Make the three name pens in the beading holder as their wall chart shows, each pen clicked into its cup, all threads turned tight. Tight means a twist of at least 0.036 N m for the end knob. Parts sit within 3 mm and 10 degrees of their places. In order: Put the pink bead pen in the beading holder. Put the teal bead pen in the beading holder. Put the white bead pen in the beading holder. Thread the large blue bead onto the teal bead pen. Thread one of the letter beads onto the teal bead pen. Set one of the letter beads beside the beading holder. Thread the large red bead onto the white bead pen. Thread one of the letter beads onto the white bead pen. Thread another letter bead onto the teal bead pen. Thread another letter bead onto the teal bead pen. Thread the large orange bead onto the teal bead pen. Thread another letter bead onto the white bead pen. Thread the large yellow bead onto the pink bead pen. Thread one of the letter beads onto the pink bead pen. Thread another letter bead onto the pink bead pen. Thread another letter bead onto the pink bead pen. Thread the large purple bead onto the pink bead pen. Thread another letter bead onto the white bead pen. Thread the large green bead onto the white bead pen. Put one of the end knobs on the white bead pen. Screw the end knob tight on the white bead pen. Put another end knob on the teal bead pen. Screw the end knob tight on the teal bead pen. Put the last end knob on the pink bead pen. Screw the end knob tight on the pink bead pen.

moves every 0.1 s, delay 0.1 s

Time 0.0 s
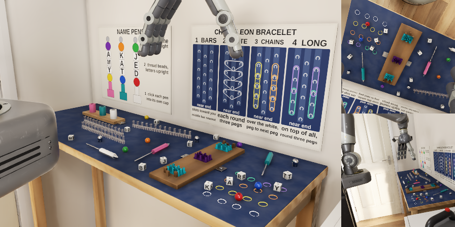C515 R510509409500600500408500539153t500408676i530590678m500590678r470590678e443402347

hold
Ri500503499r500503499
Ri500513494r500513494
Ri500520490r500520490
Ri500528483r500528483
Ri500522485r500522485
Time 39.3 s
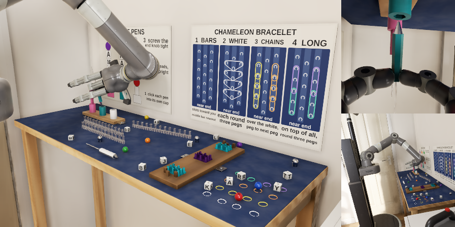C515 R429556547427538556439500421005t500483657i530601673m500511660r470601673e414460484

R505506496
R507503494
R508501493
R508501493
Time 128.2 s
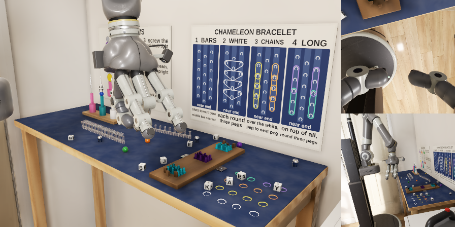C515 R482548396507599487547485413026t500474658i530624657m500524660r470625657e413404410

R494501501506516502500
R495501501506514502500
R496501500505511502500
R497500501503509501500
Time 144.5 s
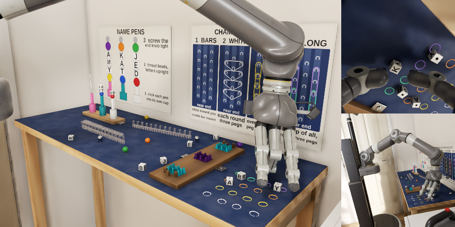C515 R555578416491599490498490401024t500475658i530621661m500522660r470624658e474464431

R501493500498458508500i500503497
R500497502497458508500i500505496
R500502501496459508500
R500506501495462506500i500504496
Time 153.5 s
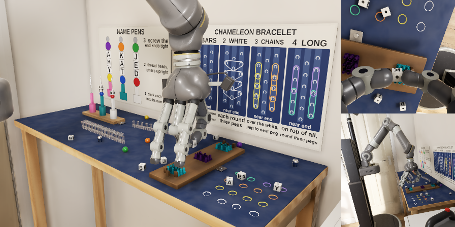C515 R511563418507599490446496416010t500481657i530604671m500514660r470601674e438429446

R471484553e460488516
R470485553500502501500
R470485554500503501500
R470486553
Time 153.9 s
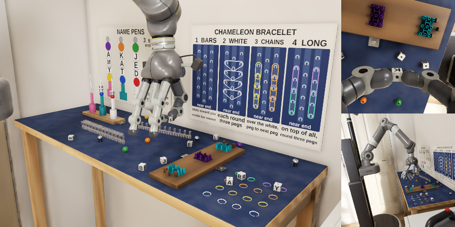C515 R497556442506599490443495418010t500481657i530600673m500514660r470600674e419424453

R470486553500502500500
R470487553500502500500
R469487553500502501500
R469488554500502501500
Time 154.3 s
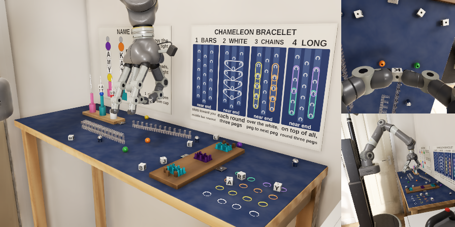C515 R483549465506599490440495420010t500481657i530600673m500514660r470600674e402423458

R469488554500502501500
R469489553500502501500
R470490553501502500500e478505506
R469490553501502500500
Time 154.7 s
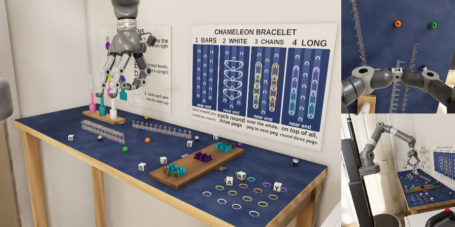C515 R469544489505599489437495422010t500481657i530600673m500514660r470600674e389425462

R469490552500502501500
R468491553500502501500
R468493553500502500500
R467494553501502500500
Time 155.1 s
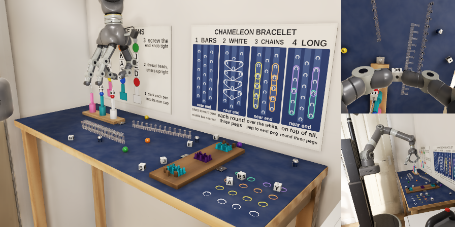C515 R454540512505599489435495424010t500481657i530600673m500514660r470600674e380429466

R467496553501502501500
R469498551501502501500
R473502545501502500500
R476505537
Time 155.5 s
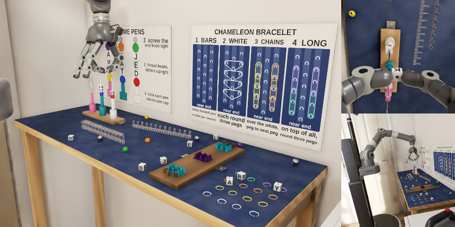C515 R440538535504599489432495427010t500481657i530600673m500514660r470600674e374437472

R485506523
R493504511
R498502504
hold
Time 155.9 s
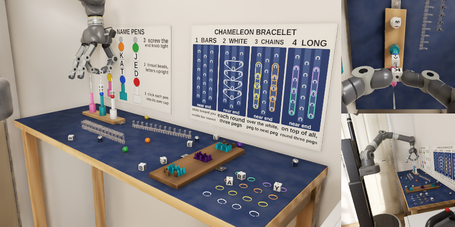C515 R433540544504599489432495427010t500481657i530600673m500514660r470600674e372443476

hold
hold
hold
hold
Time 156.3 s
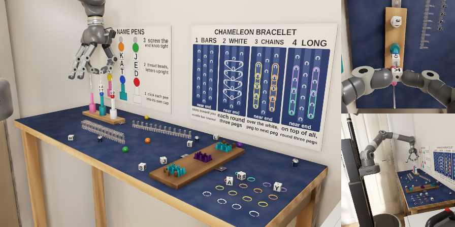C515 R433540544504599490432496427010t500481657i530600673m500514660r470600674e372443476

R501500500499500501500i500499501r500499500
R501500499498500502500i500498502m500494497r500498501
R501502499i500497502r500497501
R500505500i500496502r500496502
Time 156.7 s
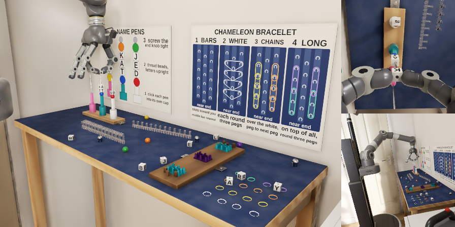C515 R434541544503599488432493427010t500481657i530599674m500514660r470599674e373444477

R500512500
R501518500
R501519500
R500516500
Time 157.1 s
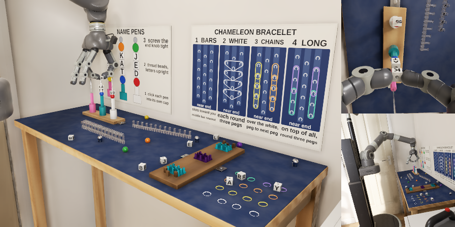C515 R434547544502599488432493427010t500481657i530596676m500514660r470595676e373446479

R500509499
hold
hold
R500500500
hold
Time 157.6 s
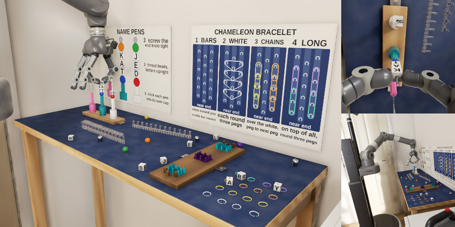C515 R434550544503599488432493427010t500481657i530596676m500514660r470595676e373448480

Rt500502500m500497499
Rt500499500m500499500
R500501500t500498500m500501500
Rt500497500m500503500
R501497499t500496500m500504500
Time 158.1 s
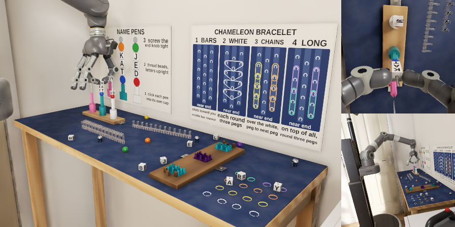C515 R434550544503599488432493427012t500479658i530596676m500515660r470595676e373448480

R502490498t500495500i500508496m500508500r500508496
R505482492t500497500i500517491m500506500r500517491
R510475483500499500500i500517490r500517490
R518475473501499501500i500516489r500516489
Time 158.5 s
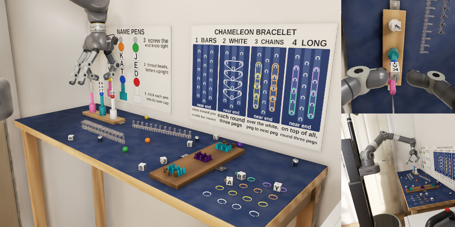C515 R435545541503599488432493427023t500475658i530607670m500522660r470607671e373446478

R526482463501499501500i500513490r500512491
R531494456501499501500i500511492r500511491
R532506453501499501500r500507494
R532515453501498501500r500504496
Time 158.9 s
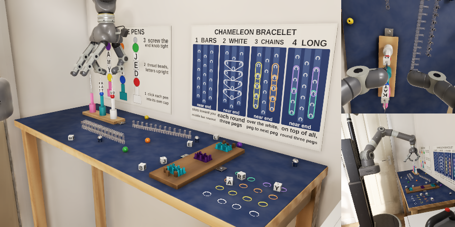C515 R447539525501600491433494426024t500475658i530623658m500522660r470621660e377435471

R531521454i500501499r500502498
R530525455500499501500
R530527456501499501500i500503497
R530529457501499501500e530499499
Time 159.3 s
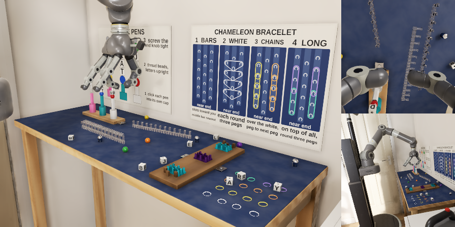C515 R461549505500600492436494424025t500475658i530623659m500522660r470624657e385431468

R528531458501499501500e532502500
R527533460501499501500i500503497e533507503
R526535461501498501500e534511504
R524536465502498501500
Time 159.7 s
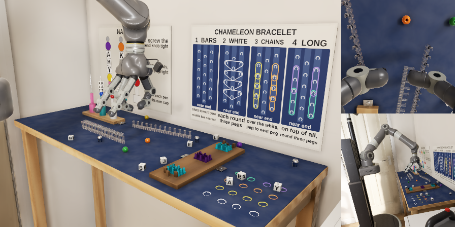C515 R474564487497600494437493422025t500475658i530622659m500522660r470624657e399433469

R520534471
R514526478
R508517487
R504510493
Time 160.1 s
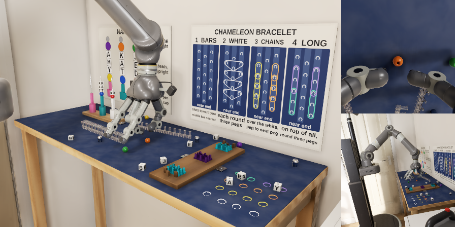C515 R482577475496600495439494421025t500475658i530622659m500522660r470624657e413439471

R501504498501500500500
hold
R500499500
hold
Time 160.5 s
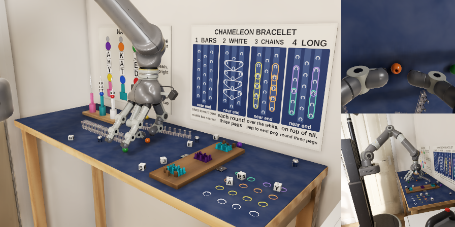C515 R482579474496600496439494421025t500475658i530622659m500522660r470624657e416440471

hold
R500507500t500504500i500503497m500496500
R500513501t500505500m500495500
R500511500m500495500
R500506499500499499500t500504500i500503497m500495500
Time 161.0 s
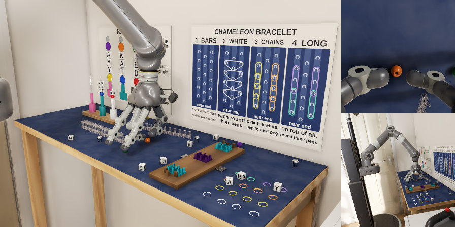C515 R483582474496600496439494421019t500477658i530622660m500520660r470624657e417442472

Rt500503500m500495500
R499501501500500500500t500503500m500495500
R500500501t500504500m500495500
Rt500500499m500498499
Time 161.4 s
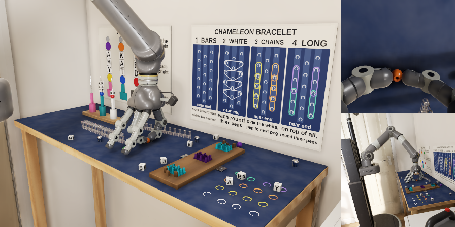C515 R482583474497600496439495421011t500481658i530621660m500515660r470624657e417442472

Rt500501498i500501499m500496497r500496503
R500500500i500497503m500495496r500493506
R500497500t500504498i500494505m500495497r500492506
R499492501i500494505m500495498r500492506
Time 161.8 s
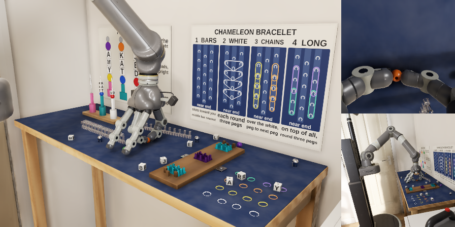C515 R483583474497600496439495421009t500481657i530619662m500513660r470621660e417442472

R496481505i500494504r500492506
R493470510t500503499i500496503r500493505
R488460518i500497502r500493505
R483455526i500496503r500492505
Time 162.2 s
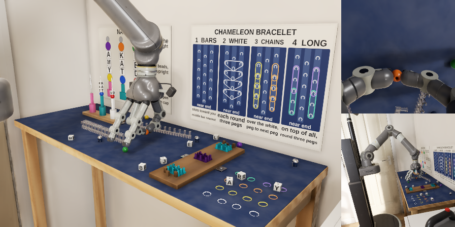C515 R481575476497600496439495421008t500482657i530612667m500513660r470612667e412438470

R478455533499497500500i500498502r500492505
R474459538499494500500r500493504
R471465543500490501500i500501499
R470469546500486501500
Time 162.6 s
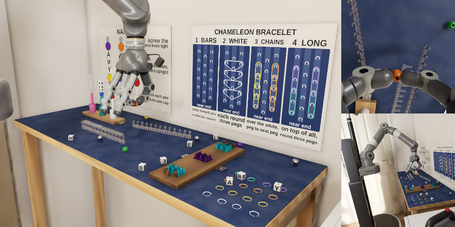C515 R471556490498600496442495418008t500481657i530609669m500513660r470603672e397429465

R469473547499483500500
R467476549499482500500
R466481550500482501500
R466485551500483501500
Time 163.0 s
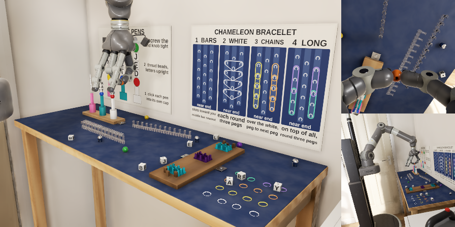C515 R457543510499600495464495407008t500481657i530607671m500513660r470601673e388426463

R466489551500483500500
R466493550501483500500
R470499543501485501500
R476504535500488501500
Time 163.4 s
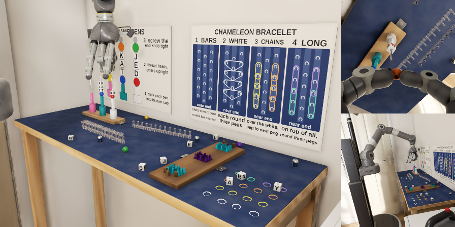C515 R442538533500600494489494401008t500482658i530607671m500512660r470601673e383430467

R485506523500492500500
R492506512501496500500
R497503504
hold
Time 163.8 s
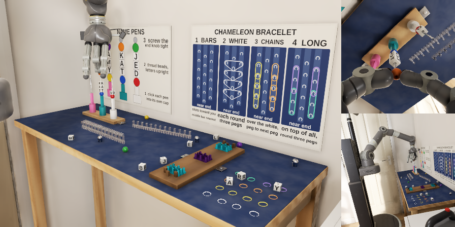C515 R434540544501600494503494400008t500482658i530607671m500513660r470601673e381435472

hold
hold
R501500499501499500500
R501501499501499501500
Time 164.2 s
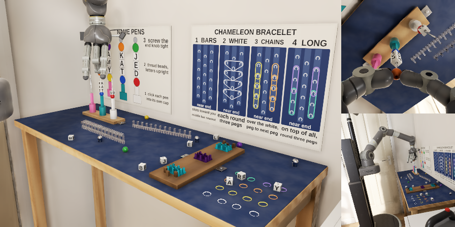C515 R434540544501600495503495400008t500482658i530607671m500513660r470601673e381435471

R500502499
R500503499
R500507500
R500511500
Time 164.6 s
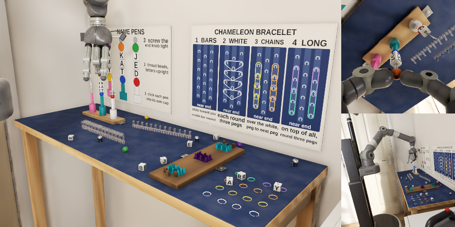C515 R434541543500600495504495400008t500482658i530607671m500513660r470601673e382435471

R500512500
R500510499
R500506499
hold
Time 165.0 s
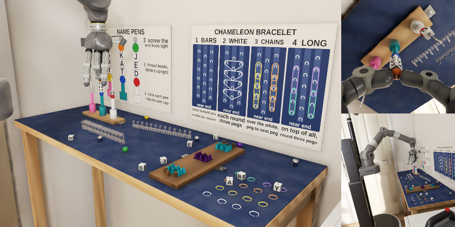C515 R434546543500600495504495400008t500482657i530607671m500512659r470601673e382437473

hold
hold
hold
hold
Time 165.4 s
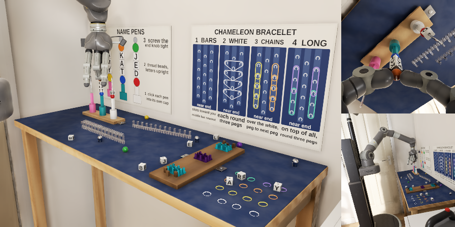C515 R434546543500600495504495400007t500482657i530607671m500512659r470601673e382437473

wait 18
Ri500505496m500497499
R500501500t500501500i500502499m500498500
R500502500t500499500i500501500m500501500
Rt500498500m500502500
R500500500t500497500m500503500
R501493499t500496500m500504500
R504483496500501500500t500493500i500506496m500508500r500508496
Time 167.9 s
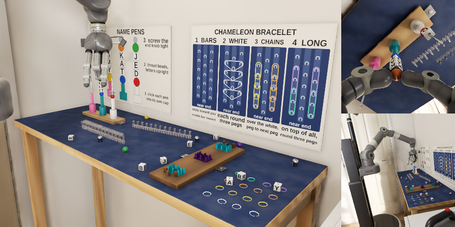C515 R434546543500600495504495400012t500480657i530606671m500514659r470601673e382437473

R512473488500503499500t500496500i500512491r500515491
R521468479500506499500i500509493r500516489
R530473469500512499500i500512490r500514490
R539484460499518499500i500511491r500510492
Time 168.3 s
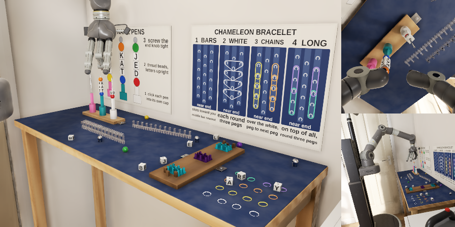C515 R441534537501600496496496400023t500475657i530612667m500522660r470615665e383431468

R544497457499522499500r500507495
R546508456499524499500i500509493
R545516456499525498500r500502498
R545521456499525498500r500502498
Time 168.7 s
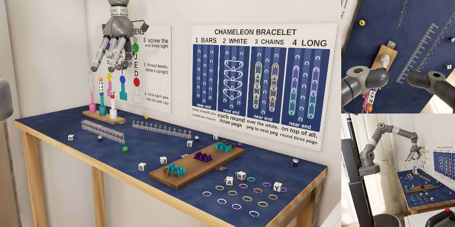C515 R460534518501600495462495407024t500475657i530623659m500522660r470623658e388427464

R543524458499525499500
R543527459498525499500
R543529459498525498500
R541531460499525498500
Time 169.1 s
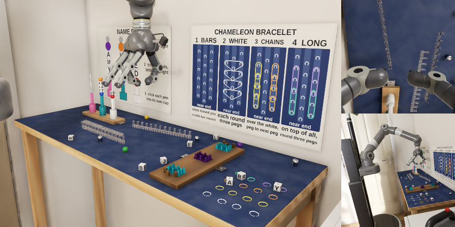C515 R480546499500600492430494429024t500475657i530625657m500522660r470625657e397432469

R541532460499525498500
R541534461499524498500
R539536463499524499500
R538537464498524499500
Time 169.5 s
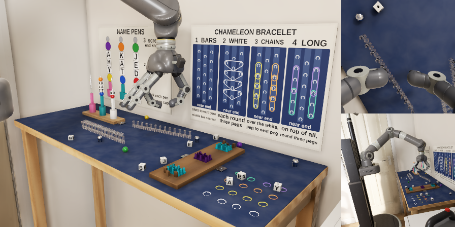C515 R498561482498600491408495461024t500475657i530625657m500522660r470625657e411444475

R534536467498523499500e537532504
R528534473499520499500
R519525482500513499500
R511515490500507499500
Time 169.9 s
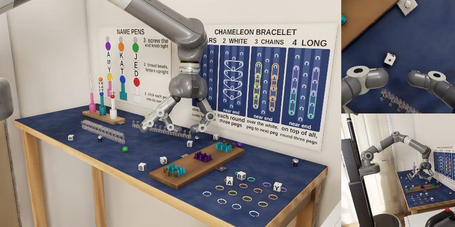C515 R513576469495599489400494493024t500475657i530625657m500522660r470625657e428459478

R504506496
hold
hold
hold
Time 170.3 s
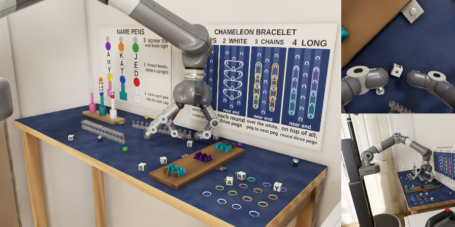C515 R514579467495599489400495497024t500475657i530625657m500522660r470625657e431462478

hold
R500507501t500505501m500496501
R499513501
R499512501m500495500
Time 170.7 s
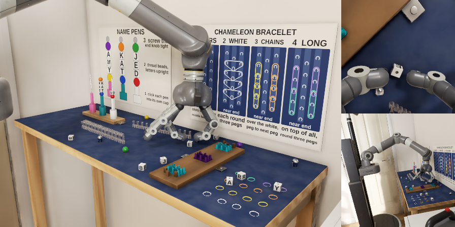C515 R514581467495599489400495497021t500477658i530625657m500520660r470625657e431463478

R500506500t500504500m500495500
R500502500t500504500m500495500
Rm500495500
Rt500499499m500498499
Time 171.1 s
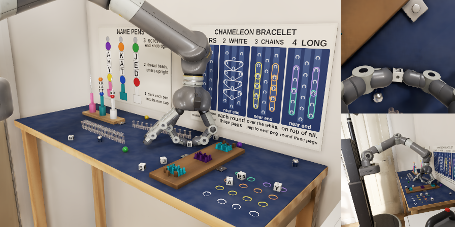C515 R514583467495599489400495497012t500481659i530625657m500516661r470625657e432465479

Rt500501498i500496504m500496497r500496504
Ri500493506r500493506
Rt500504498i500493506m500495497r500493506
R500497500t500503499i500492506m500495498r500492506
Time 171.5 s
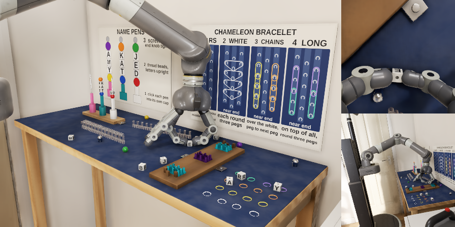C515 R514583467495599489400495497011t500481658i530620661m500514660r470620661e432465479

R499492501500499500500i500492506r500492506
R493483507500497500500i500492506r500492506
R486475514500495500500i500492505r500492505
R476470523500491500500i500493505r500494504
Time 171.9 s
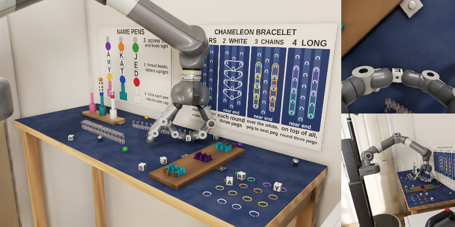C515 R512578470496599490400495494010t500481658i530611668m500514660r470611668e430462479

R468467531500488500500
R462468536499487500500i500495503r500495503
R459471540499486501500i500499500r500497502
R459473542499486501500
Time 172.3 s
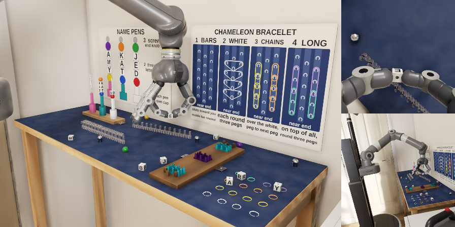C515 R497564483499599489403496476010t500481658i530604672m500514660r470605672e414451479

R458475541500486501500i500499500r500498501
R457477541500486501500i500496502r500499500
R457478542500486500500
R457479543500486500500i500497502r500499500
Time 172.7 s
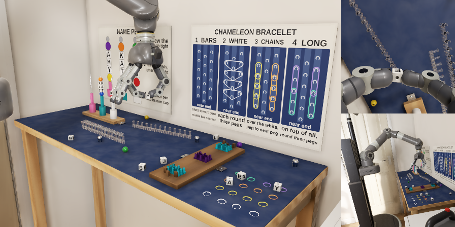C515 R478553501501599489411496455010t500481658i530602673m500514660r470603673e396443477

R457480542499486501500i500498501r500497501
R457481542499486501500
R458482542500487501500
R462486537500489501500
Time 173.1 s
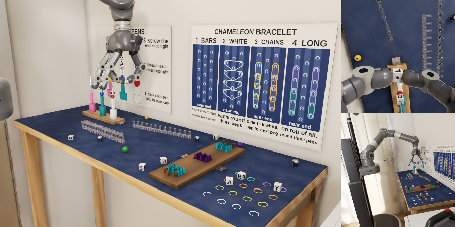C515 R459544520503599489423495437010t500481658i530600674m500514660r470600674e383439475

R469490530500490500500
R481495520500494500500
R489498510501497501500
R497500503
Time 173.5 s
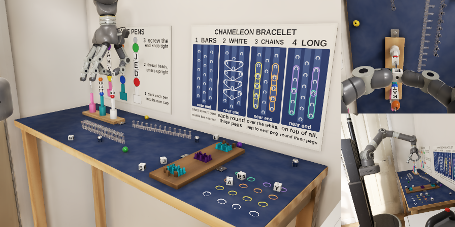C515 R447540531505599489431495428010t500481658i530600674m500514660r470600674e377439474

hold
R500501500
hold
hold
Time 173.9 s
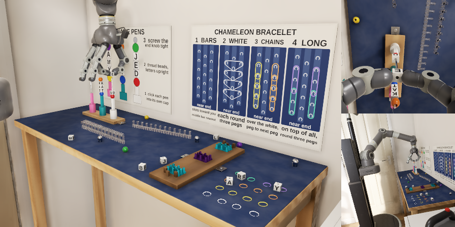C515 R446540532504599490432495427010t500481658i530600674m500514660r470600674e376439474

R501500499500497500500t500503499i500498501m500495498r500498501
R501501499499495499500i500497501m500494498r500497502
R500502499t500504498i500496502r500496502
R499504500500499500500
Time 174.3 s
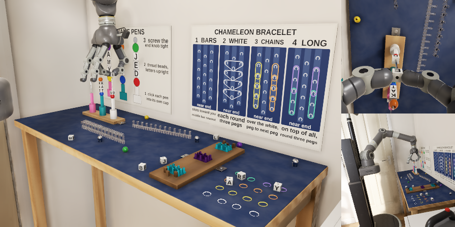C515 R446541532505599489435495424010t500481658i530597675m500514660r470598675e376439474

R500508500
R501513499
R501519500
R500523500
